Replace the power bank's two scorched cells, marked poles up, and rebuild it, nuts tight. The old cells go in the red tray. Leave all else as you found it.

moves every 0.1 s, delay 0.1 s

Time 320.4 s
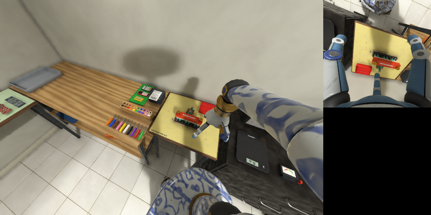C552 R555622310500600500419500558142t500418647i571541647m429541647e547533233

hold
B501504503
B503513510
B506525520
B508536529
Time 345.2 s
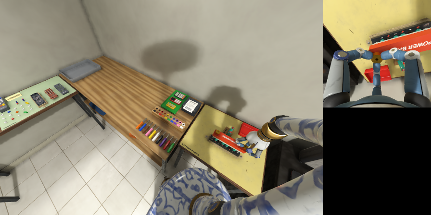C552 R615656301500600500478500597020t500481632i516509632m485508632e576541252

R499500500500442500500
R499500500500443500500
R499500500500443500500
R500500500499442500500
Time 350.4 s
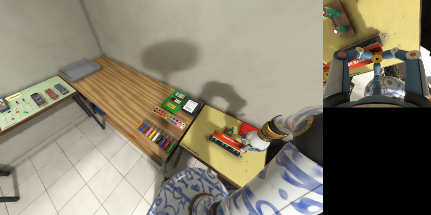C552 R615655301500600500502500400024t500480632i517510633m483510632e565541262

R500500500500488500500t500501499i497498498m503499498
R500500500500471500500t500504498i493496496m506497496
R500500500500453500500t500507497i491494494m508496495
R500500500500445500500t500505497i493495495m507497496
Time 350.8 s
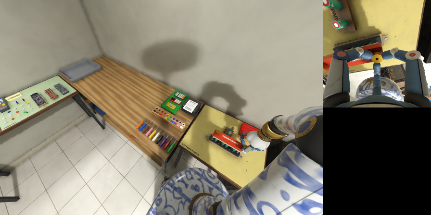C552 R615655301500600500524500403022t500480632i516511632m484509631e566541261

R500499500499443500500i493494495m507497496
R499499500499442500500
R499500500500442501500
R499500500500442501500t500504498
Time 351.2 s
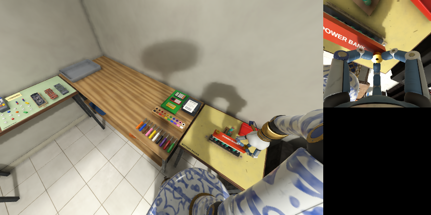C552 R615655301501600500587499451021t500481631i515510632m485508631e568540259

R499499501500442500500
R499499501500442500500
R499500500499443500500
R499500500499442500500
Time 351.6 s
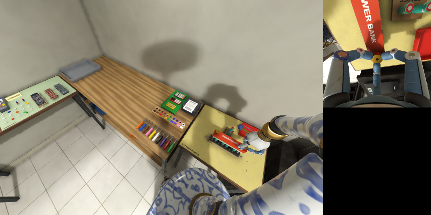C552 R615655301500600500598500522021t500481631i515510632m484508631e571540256

R499500500500442500500
R499500500500442500500
R499500500499443500500
R499500500499442500500
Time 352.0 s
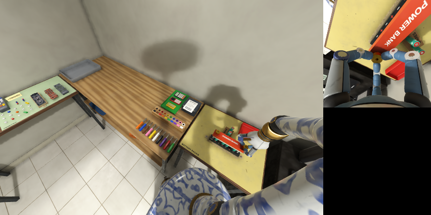C552 R615655301500600500539500592020t500481631i515510632m484508631e574540254

R499500500500442500500
R499500500500442500500
R499500500500443500500
R500500500499443500500
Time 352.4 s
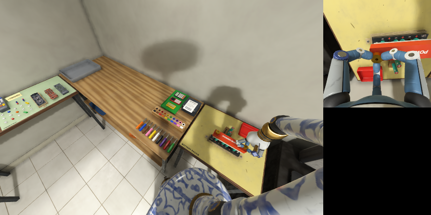C552 R615655301500600500458500591020t500481631i515510631m484508631e576541251

R500500500499442500500
R500500500500442500500
R500500499500442500500
R500500499500443500500
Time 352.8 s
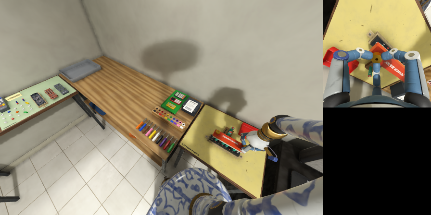C552 R615655301500600500404500529020t500481631i515510631m484508631e580541249

R500500500500443500500
R500500500500442500500
R500500500500446500500i495494496m508498496
R500500500500466500500
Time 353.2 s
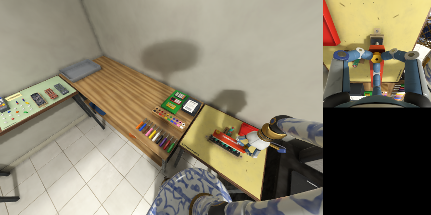C552 R615655301500600500414500449020t500481631i515510631m484508631e583542245

R500500500500486500500
hold
hold
R500500500500499500500t500504498i495496497m505498497
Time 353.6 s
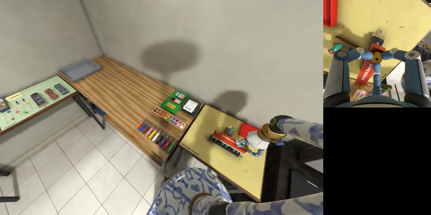C552 R614655301500600500434500425020t500481631i516509632m485508631e585543244

Rt500501499i498498499m502499499
R500500500500507500500t500499500i501500500m499500500
R500500500500518500500t500499500i501500500m499501500
R500500500500535500500t500498500i501501500m499501500
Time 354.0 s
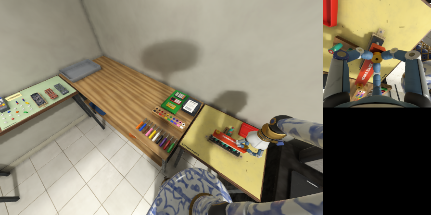C552 R614655301500600500432500427022t500480632i517510632m484508631e584543244

R500500500500549500500t500498500i502501500m498501500
R500500500500556500500t500498500
R500500500501557500500t500499500
R500499500501558500500i501501500m498501500
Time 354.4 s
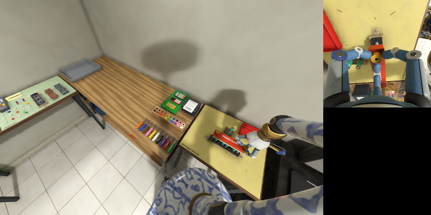C552 R614655301500600500402500481027t500477632i519511632m483510631e581542247

R500499500500558500500
R501500500500558500500t500500501m498501501
R501500500500558500500m499501501
R500500500500558500500m499501501
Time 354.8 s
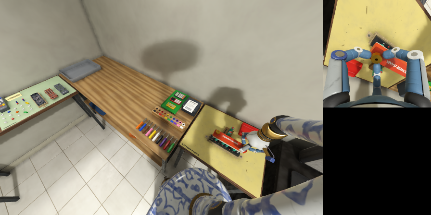C552 R615655301500600500420500560029t500477632i520511632m481511632e578541250

R500499500500557500500
R500500500500557500500i501500500
R500500500500557500500
R500500500500558500500
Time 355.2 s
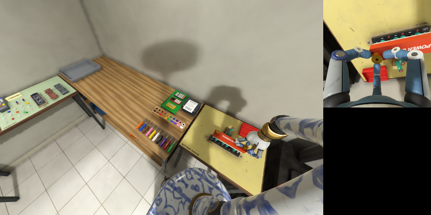C552 R615655301500600500491500600030t500477633i520512632m480511632e575541253

R500499500501558500500
R500500500501558500500
R500500500500557500500
R500500500500557500500
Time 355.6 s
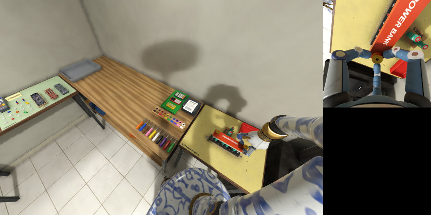C552 R615655301500600500560500580030t500477633i520512632m480511632e572540255

R500499500500558500500
R500500499500558500500
R500500500501558500500e496500503
R500500500501558500500
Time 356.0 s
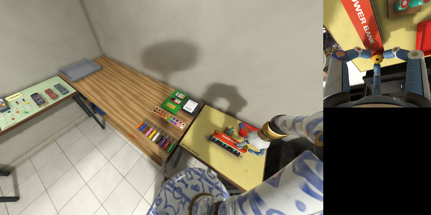C552 R615655301500600500600500498030t500477633i520512632m480511632e570541258

R500499500500558500500
R500500500500557500500
R500500500500557500500
R500500499500558500500
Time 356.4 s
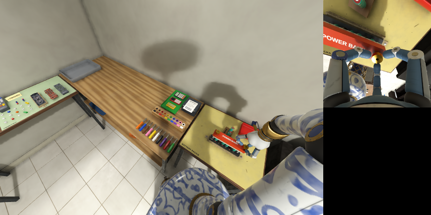C552 R615655301500600500573500432030t500477633i520512632m480511632e568541260

R500499500500558499500
R499499500500558499500
R500500500500553500500
R500500500500534500500
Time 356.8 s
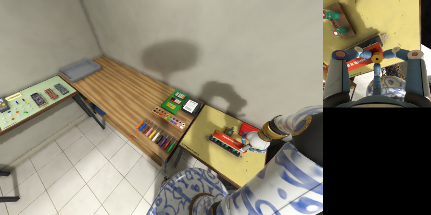C552 R615655301500600500488500401030t500477633i520512632m480511632e564541263

R500500500500514500500
hold
hold
R500500500500498500500t500503500i498499500m502499500
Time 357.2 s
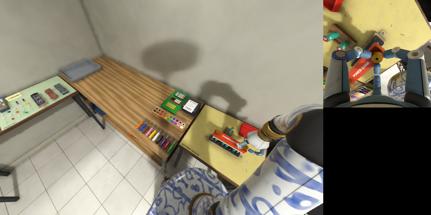C552 R615655301500600500458500409030t500477633i520512632m480511632e563541264

R500500500500496500500t500505500i496498500m504498500
R500500500500496500500t500505500m504498500
R500500500500496500500t500499500i496498500m504498500
R500500499500493500500i501500500m504498500
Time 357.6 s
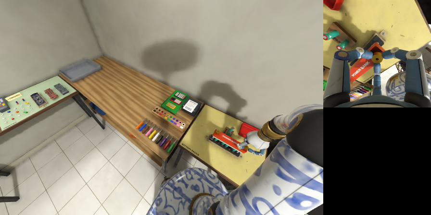C552 R615655301500600500461500408025t500480633i518510632m482510633e564541264

R500500500500488500500t500502498i497498498m503498498
R500500500500471500500t500506497i494497496m505497496
R501499500500454500500
R500499500500445500500i494496497m505498497
